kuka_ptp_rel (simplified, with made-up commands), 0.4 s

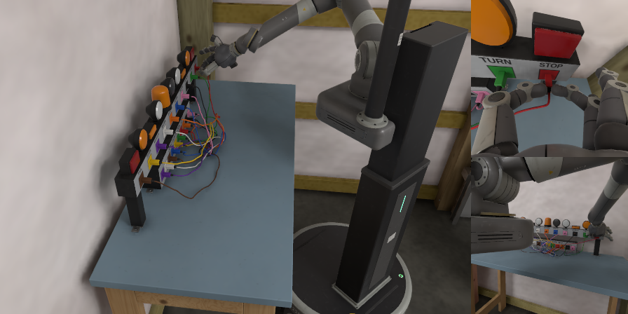R joints 39 70 64 105 37 -24 -9, 778 196 1021, 69 47 -55, 63 -76 15, 6, tips 0 -16 158, 30 95 177, 0 13 160, -30 95 176. Torso joints 859. Base. Camera -621 1118 1778, 63 -50 -60, -62 -78 0

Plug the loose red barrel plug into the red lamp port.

PTP_REL {A1 1.28, A2 -0.94, A3 0.17, A4 1.53, A5 0.09, A6 -0.11, A7 0.27}
GRIP(2.4)
SET_thumb({thumb_x 0.0, thumb_y -14.5, thumb_z 8.4})
SET_middle({middle_x 0.0, middle_y 22.6, middle_z 12.5})
SET_base({forward 0.2, left 0.0, turn_left 0.07})
